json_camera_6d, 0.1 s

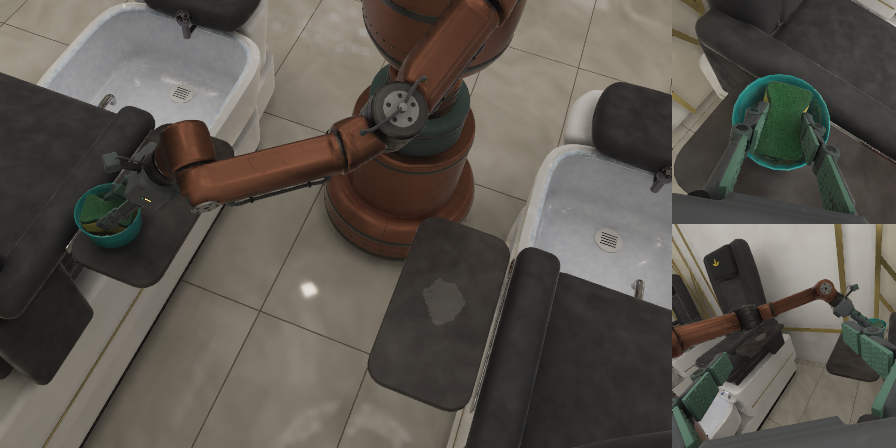R -178 -587 1191, 22 90 -37, -97 18 -14, 138. L -418 -27 1167, -69 35 63, 5 -85 53, 44. Camera 1056, 5 -52 -85
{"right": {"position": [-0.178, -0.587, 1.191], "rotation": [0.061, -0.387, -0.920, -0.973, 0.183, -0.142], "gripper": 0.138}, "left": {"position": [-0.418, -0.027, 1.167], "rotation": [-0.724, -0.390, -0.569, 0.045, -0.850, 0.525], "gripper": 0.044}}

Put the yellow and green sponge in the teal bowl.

{"right": {"position": [-0.178, -0.587, 1.191], "rotation": [0.061, -0.388, -0.920, -0.973, 0.183, -0.142], "gripper": 0.138}, "left": {"position": [-0.418, -0.027, 1.168], "rotation": [-0.725, -0.390, -0.568, 0.045, -0.850, 0.525], "gripper": 0.076}}
